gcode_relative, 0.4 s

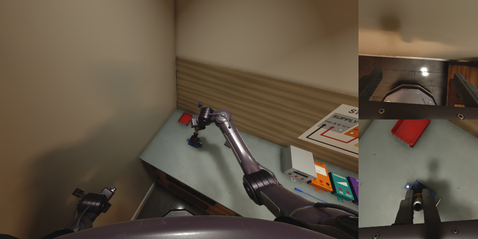R 619 -139 202, 42 7 -91, 15 -99 0, 13. L 242 358 112, 18 30 -93, 86 -52 0, 110. Base. Camera 132 -3 822, 66 -3 -75, -4 -100 0

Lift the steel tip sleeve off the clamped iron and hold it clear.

T1 G91 G1 X0.4 Y0.6 Z41.4 A0.0 B0.0 C0.0 S0.1
